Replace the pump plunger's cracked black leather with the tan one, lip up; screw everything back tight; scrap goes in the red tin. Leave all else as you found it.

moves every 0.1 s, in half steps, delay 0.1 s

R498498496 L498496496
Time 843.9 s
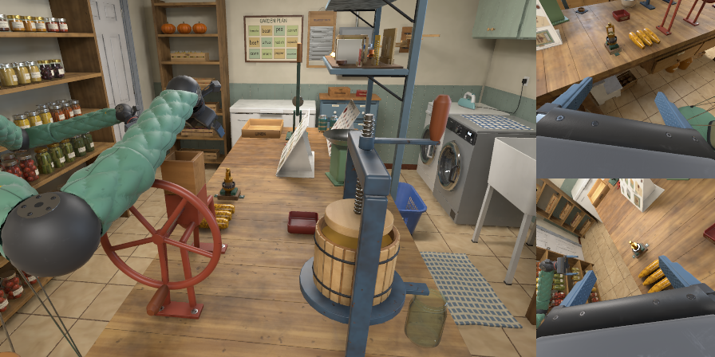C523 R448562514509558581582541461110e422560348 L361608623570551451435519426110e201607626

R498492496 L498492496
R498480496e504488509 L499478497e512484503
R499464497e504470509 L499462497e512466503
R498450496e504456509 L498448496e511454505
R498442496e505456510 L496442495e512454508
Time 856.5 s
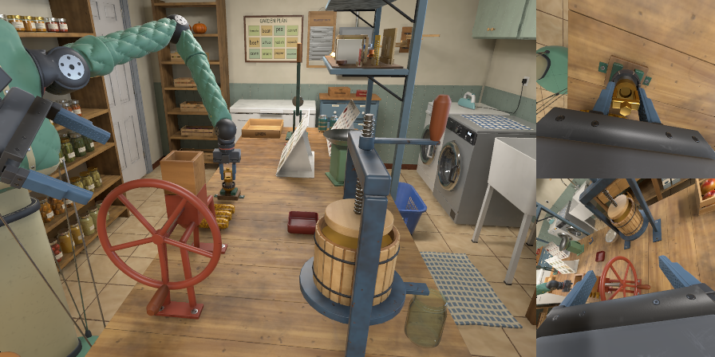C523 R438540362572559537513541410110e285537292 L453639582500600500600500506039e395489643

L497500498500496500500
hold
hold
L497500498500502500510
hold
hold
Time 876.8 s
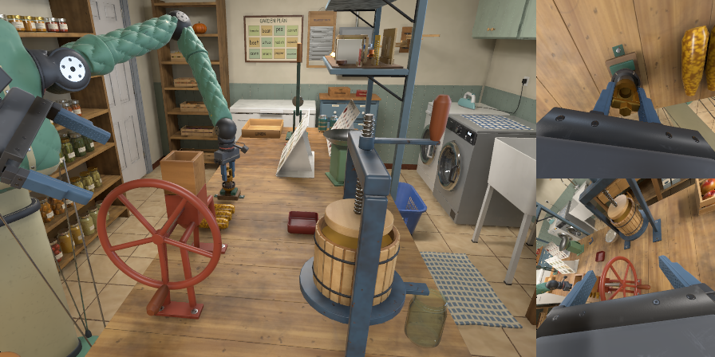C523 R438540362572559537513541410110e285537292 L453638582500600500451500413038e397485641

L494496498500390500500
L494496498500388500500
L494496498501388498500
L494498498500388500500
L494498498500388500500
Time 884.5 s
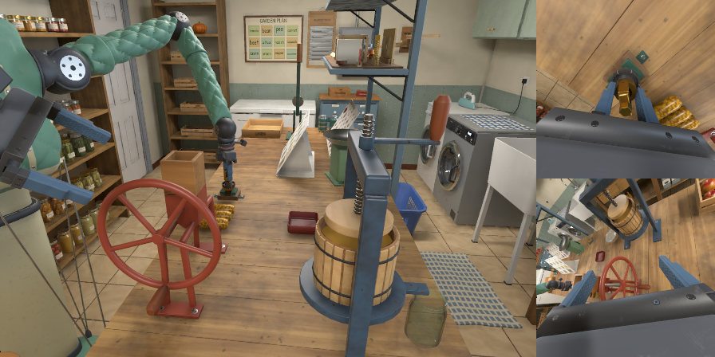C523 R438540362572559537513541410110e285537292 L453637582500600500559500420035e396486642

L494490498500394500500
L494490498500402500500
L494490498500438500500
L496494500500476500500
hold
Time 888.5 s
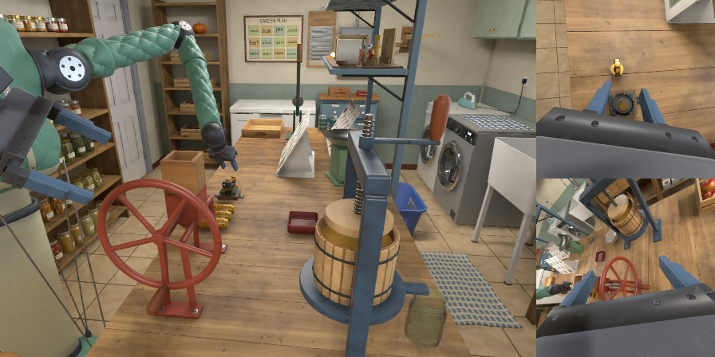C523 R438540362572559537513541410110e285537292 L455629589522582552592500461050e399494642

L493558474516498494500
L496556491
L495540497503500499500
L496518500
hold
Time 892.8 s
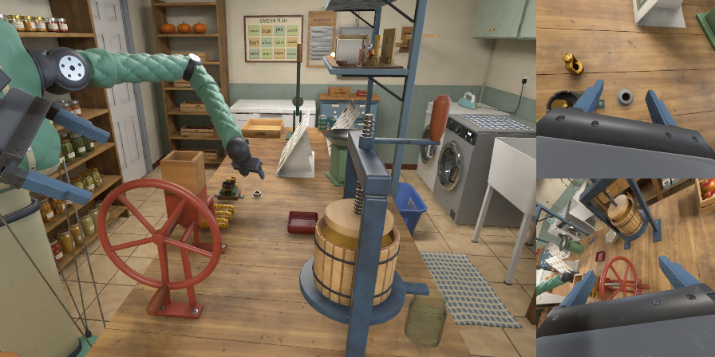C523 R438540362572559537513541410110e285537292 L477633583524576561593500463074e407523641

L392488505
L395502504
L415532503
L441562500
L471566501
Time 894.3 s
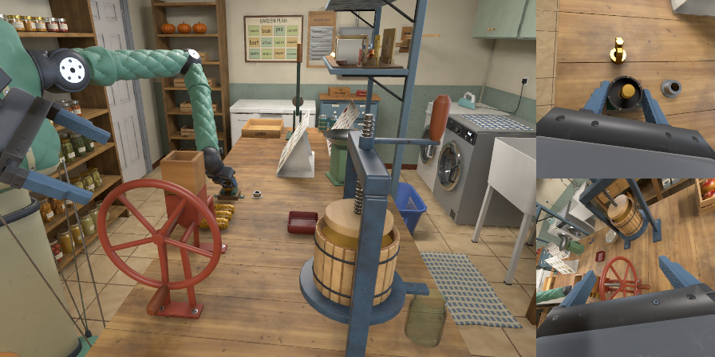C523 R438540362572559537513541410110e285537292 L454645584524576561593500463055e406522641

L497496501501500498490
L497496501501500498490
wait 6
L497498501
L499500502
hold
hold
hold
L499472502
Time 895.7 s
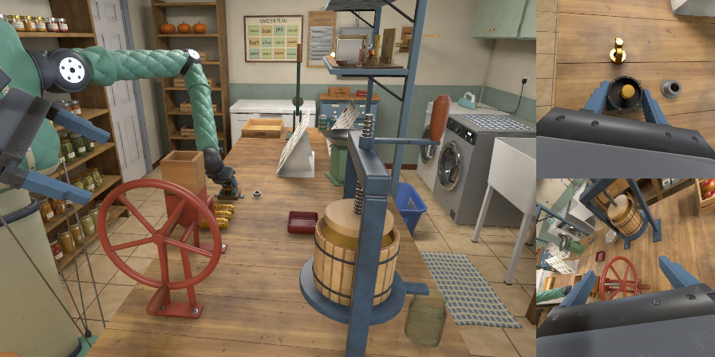C523 R438540362572559537513541410110e285537292 L454645584524576561593500463055e406523641

L500444500
L509422494500506500500
L524416482499514502500
L555428459496530500500
L575452441494542501500
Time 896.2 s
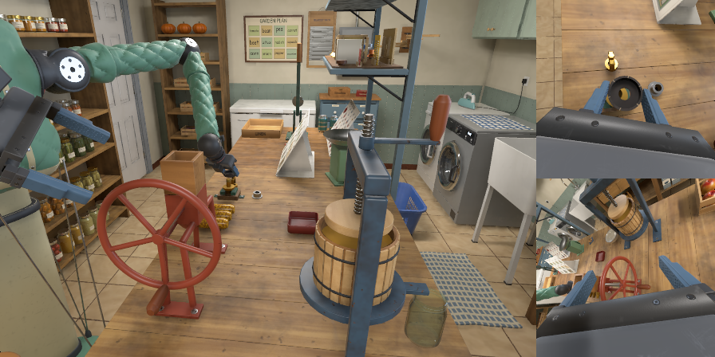C523 R438539362572559537513541410110e285537292 L460629580530577557588500453055e404510642

L591468432494550501500
L595478430496552502500
L592486431496552502500
L592492426497552501500
L591500428498552499500
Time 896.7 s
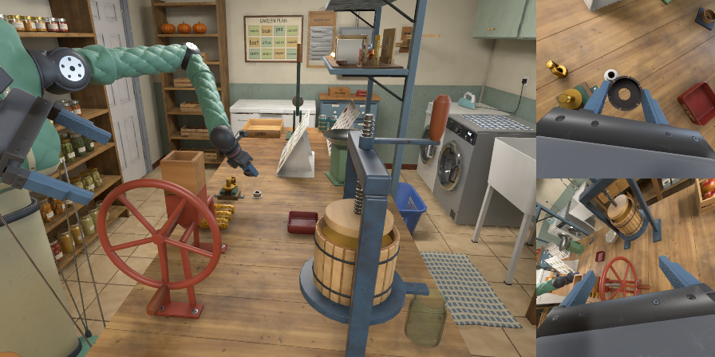C523 R438540362572559537513541410110e285537292 L485624562549580535558500419055e406519641

L588508426498550499500
L586514425498550499500
L586520425498552499500e523594472
L582524424499550497500e525588468
L580528423500550496500e528594461
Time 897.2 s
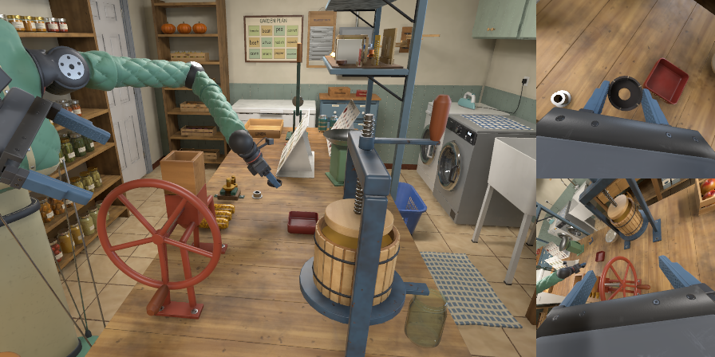C523 R438540362572559537513541410110e285537292 L507628544559580512521500402055e410535638

L575534420499550494500
L572536418499548494500
L567540417498548492500
L560538422498546492500
L535524449499530494500
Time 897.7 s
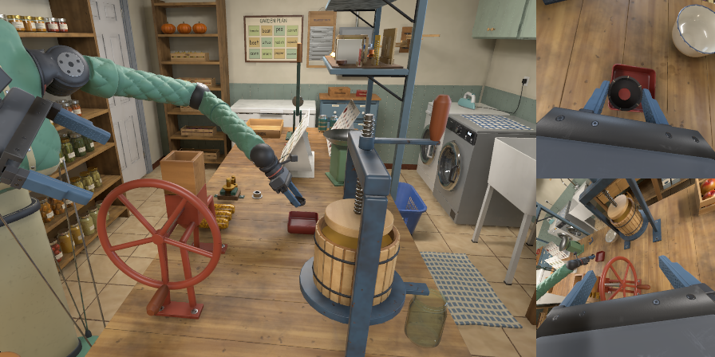C523 R438540362572559537513541410110e285537292 L527638523562577485476500403055e416556628

hold
L497496498498502499500
hold
hold
hold
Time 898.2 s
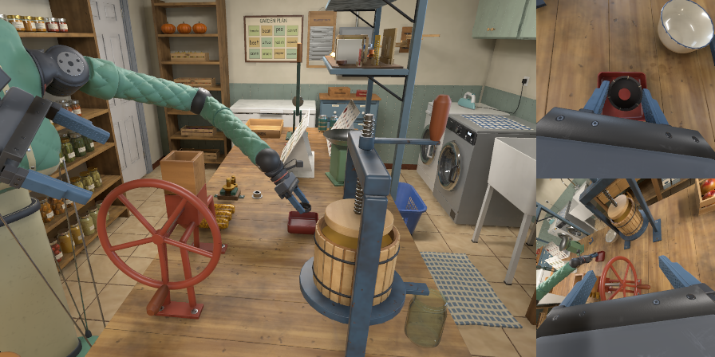C523 R438539362572559537513541410110e285537292 L530640519561576479468500405055e418561624

hold
L498500499
hold
hold
hold
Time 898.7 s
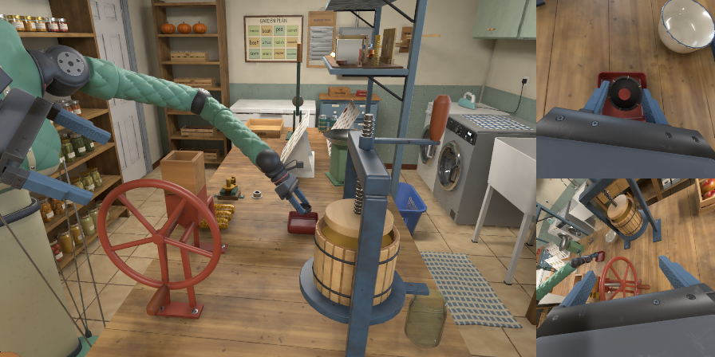C523 R438540362572559537513541410110e285537292 L530641519561576479468500405055e418562624

L504522498500490500500
L509548494500482500500
L507562493500486500500e510560459
L502558497
L498542499
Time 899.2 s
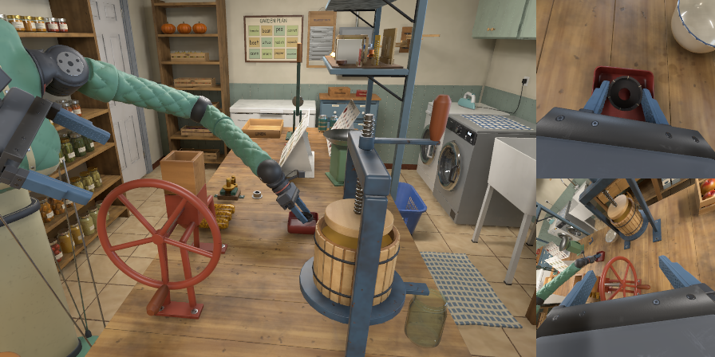C523 R438540362572559537513541410110e285537292 L533653518563576484476499403055e419571618

L494528501
L494510501
hold
hold
hold
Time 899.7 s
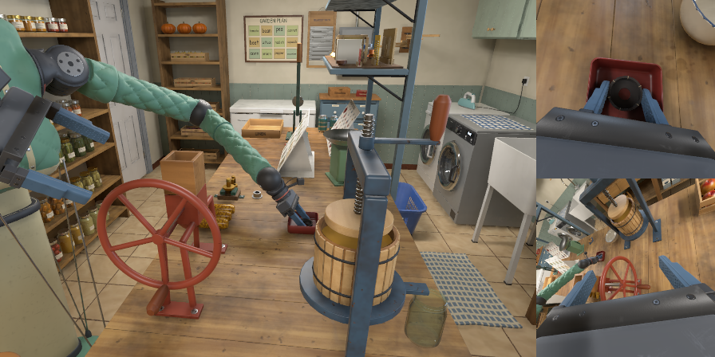C523 R438539362572559537513541410110e285537292 L532657518563576484476500403055e419573618

L498498499500500500510
L498498499500500500508
hold
hold
L497490498
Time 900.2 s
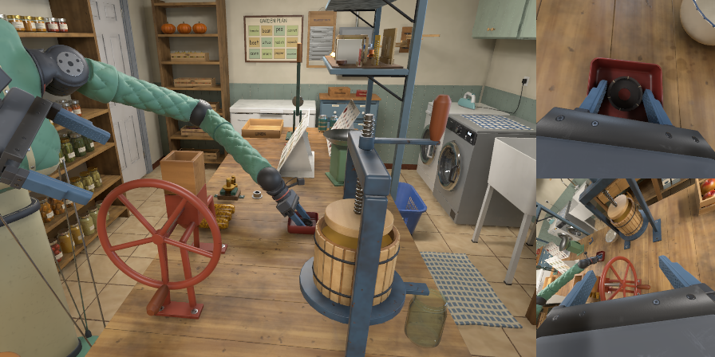C523 R438540362572559537513541410110e285537292 L532657518563576484476500403063e419573617

L498454499
L501412503
L509396515499496497500
L524410530499494494513
L551440547500490493500e512484496
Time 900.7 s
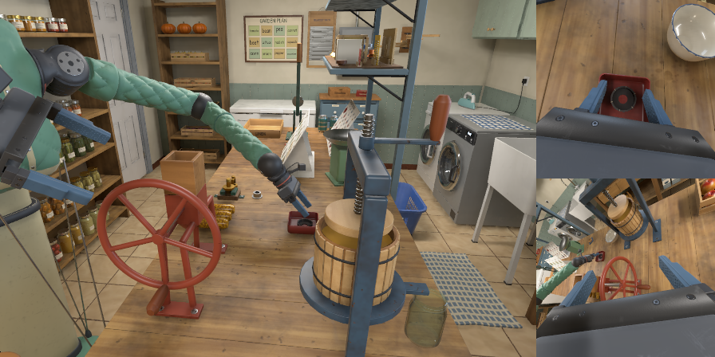C523 R438540362572559537513541410110e285537292 L534641520564575485478500402063e419566621

L575474557499486494500
L588494563499484494500
L588504566499484494500
L585506564499484494500
L582506564500486496500
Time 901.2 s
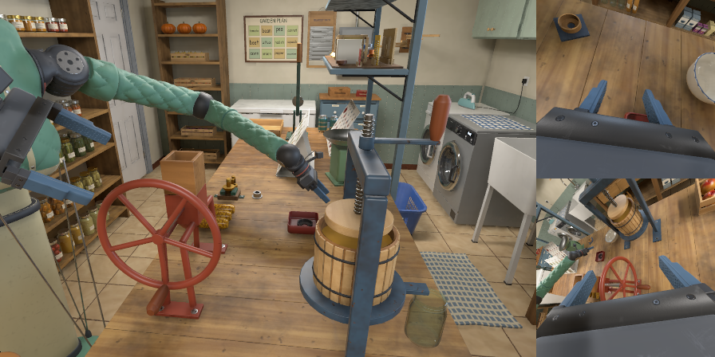C523 R438540362572559537513541410110e285537292 L558637538569572494492499400076e422566618

L582506562500488496500
L583506563500486496500e534530443
L583510563501486498500
L585510564501488498500
L583512563500490496500
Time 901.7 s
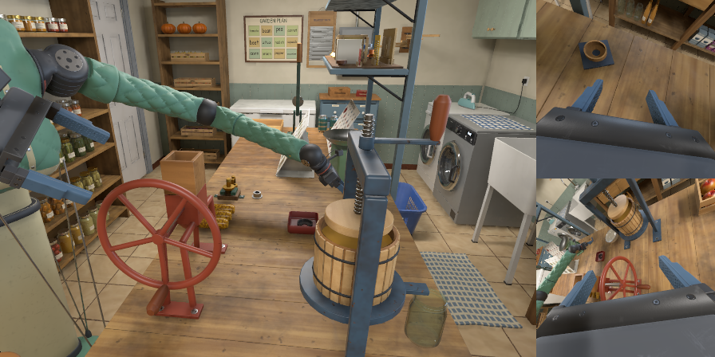C523 R438540362572559537513541410110e285537292 L578640553570571501502500400076e427570609

L585512564500488496500
L583510563501488498500
L577508558501490498500
L544502535502494497500
hold
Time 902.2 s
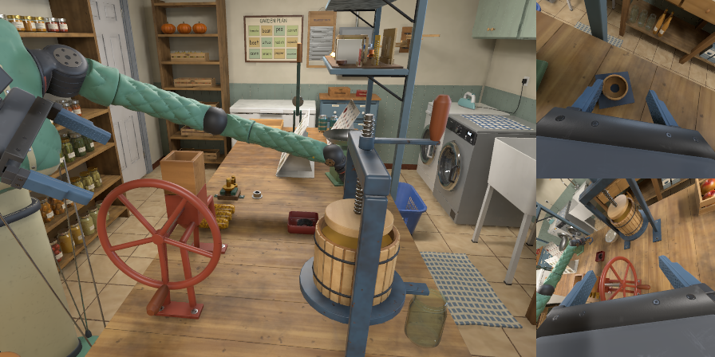C523 R438540362572559537513541410110e285537292 L601644570571570508511499401076e439575589

hold
hold
L504512512500500500497
L515532521
L513538518
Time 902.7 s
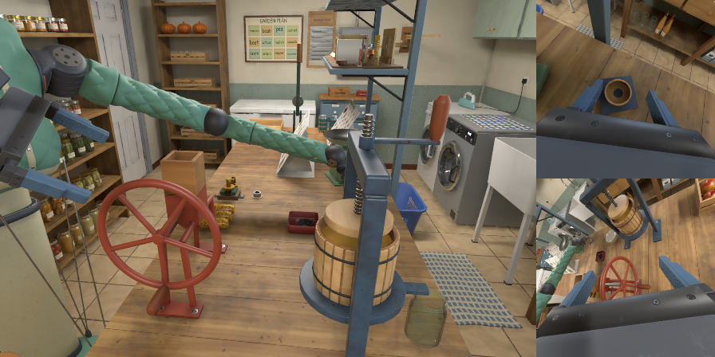C523 R437539362572559537513541410110e284537292 L602646572571570508511500401076e440576587

L504534509
L497528505
L493520500
L493508500
hold
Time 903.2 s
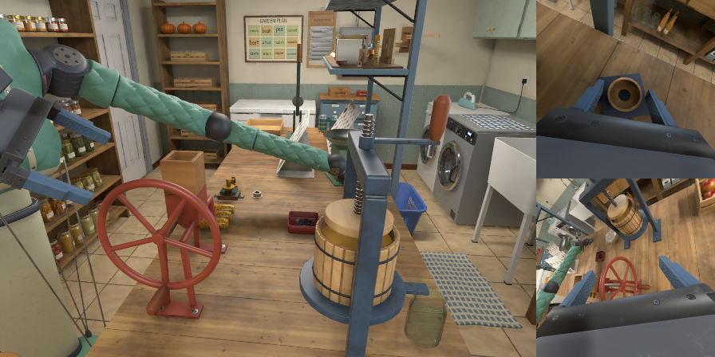C523 R438540362572559537513541410110e284537292 L604656574571570508512500401073e443579578

hold
L492494497500498500460
L494494498500498500460
L493494500500500500460
L493494500500500500460
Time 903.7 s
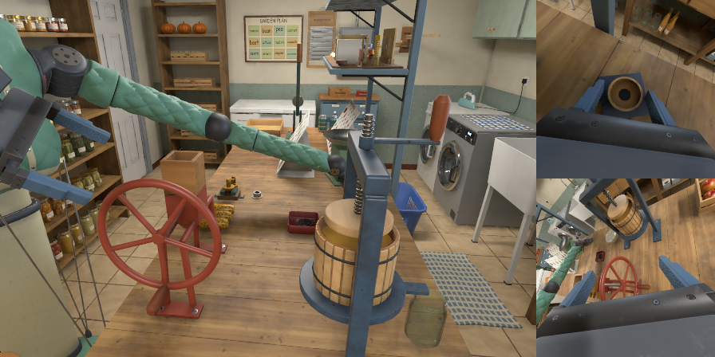C523 R438540362572559537513541410110e285537292 L604656574571570509512500401056e443579577

L493492500501500498460
L494492498501500498490
L493494500500500500490
L494494498500500500490
hold
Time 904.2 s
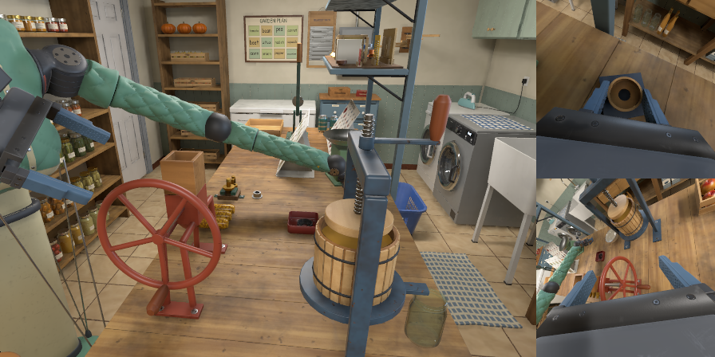C523 R438540362572559537513541410110e285537292 L604656574571570509512500401056e443579578

hold
hold
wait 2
L493450500
L487410501499498502500
L459402512498492503500
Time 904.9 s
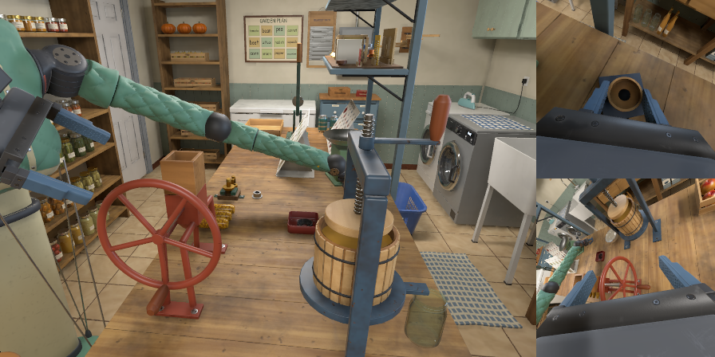C523 R438540362572559537513541410110e285537292 L604650574571569509513501401056e441576584

L428422516498488506500
L408438522498482506500
L403452518497480505500
L397462517498478503500
L395470516501478503500
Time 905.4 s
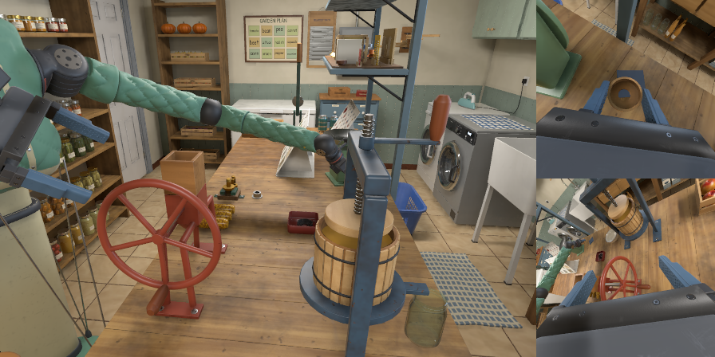C523 R438539362572559537513541410110e284537292 L586634577567572517525499403056e430568607

L392472516501476503500
L392476516499476502500
L389478514500476500500
L387482513500476500500
L390484513500476500500
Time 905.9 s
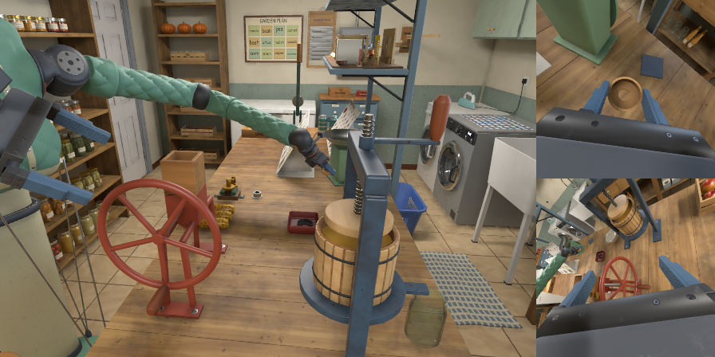C523 R438540362572559537513541410110e285537292 L559628581562573530544499410056e418555627

L391488511502478501500
L389490510502478501500
L390492508500476500500
L386494508500476500500
L387496506502476501500
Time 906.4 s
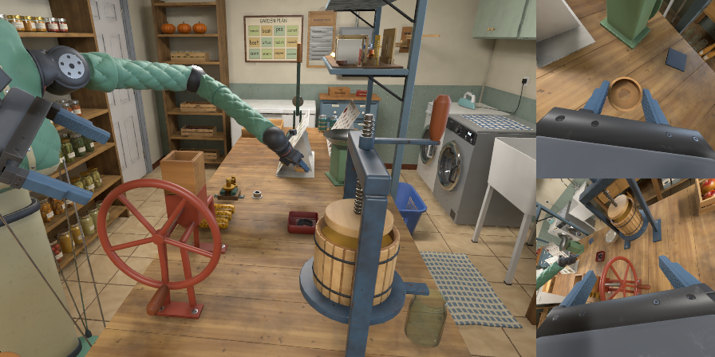C523 R438540362572559537513541410110e285537292 L530626583555572542562499421056e411538637

L387498506502476501500
L387498506502476501500
L390500505500478500500
L389502503501478498500
L389504503503478499500
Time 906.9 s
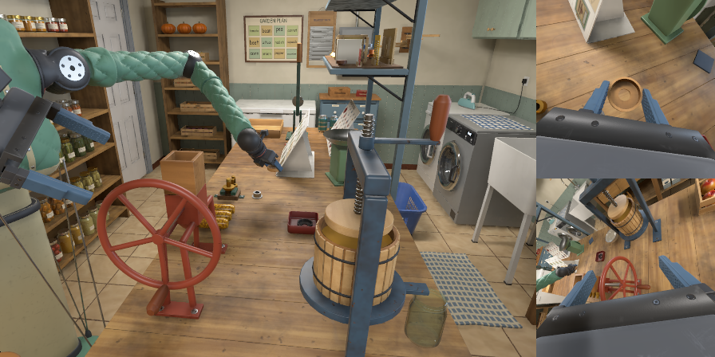C523 R438540362572559537513541410110e285537292 L498626584545571554578499437056e407521641

L389504503502478501500
L386504503502476501500
L387506502503476499500
L387506502503478499500
L393508500503478499500
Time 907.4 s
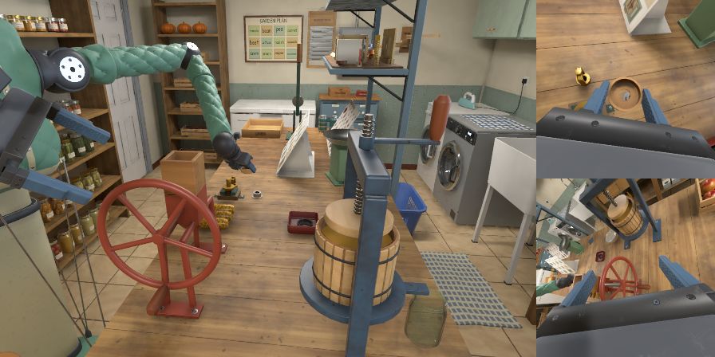C523 R438540362572559537513541410110e285537292 L472628584535570562588499452056e406515641

L415518500502482501500
L442526498502488501500
L469520499
hold
hold
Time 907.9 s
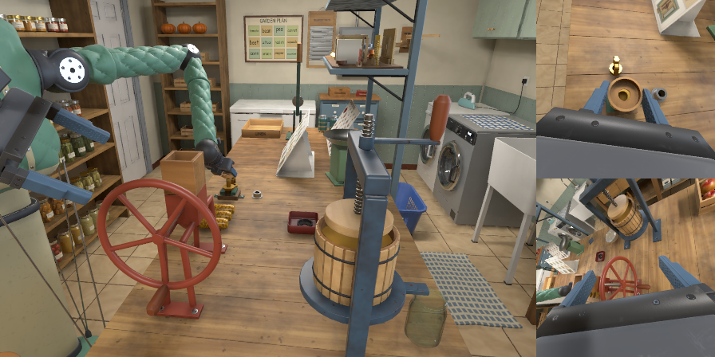C523 R438540362572559537513541410110e285537292 L454633584526569567593500463056e406518641

hold
hold
hold
L497496501
L497496501
